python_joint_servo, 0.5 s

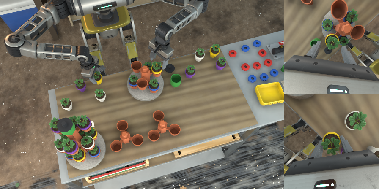R joints 104 48 -109 126 -89 70 17, 360 -137 95, 6 12 -99, 86 -50 -1, 53. L joints 99 49 -83 106 -80 94 -1, 435 178 208, 7 -12 -99, -86 -50 0, 66. Torso joints 364. Base. Camera 1114 -66 1325, -43 10 -90, 27 96 -3
right.servo_j([1.812, 0.835, -1.905, 2.192, -1.562, 1.219, 0.292])
right.gripper.move(0.053)
left.servo_j([1.722, 0.857, -1.440, 1.857, -1.399, 1.633, -0.019])
left.gripper.move(0.066)
torso.move(0.364)
base.move(0.000, 0.000, 0.000)

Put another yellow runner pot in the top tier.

right.servo_j([1.955, 0.626, -1.757, 2.068, -1.319, 1.334, 0.362])
right.gripper.move(0.049)
left.servo_j([1.723, 1.183, -1.405, 1.914, -1.393, 1.698, -0.127])
